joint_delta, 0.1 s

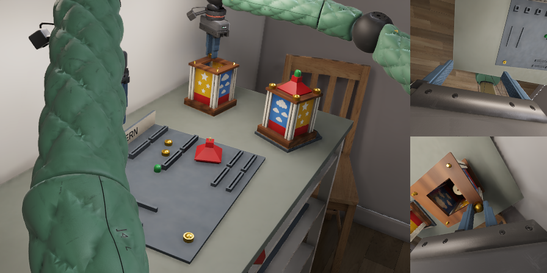R joints 107 43 -106 55 -77 93 -54, 984 -528 164, 0 0 -100, 90 -43 0, 22. L joints 118 59 -90 105 111 -109 49, 687 361 340, 0 0 -100, 0 -100 0, 110. Torso joints 530. Base. Camera 216 852 709, 42 -77 -48, -85 -52 8

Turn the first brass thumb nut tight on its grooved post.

R506498484498511494633494 L499500500501500501500500 T501 B500500500
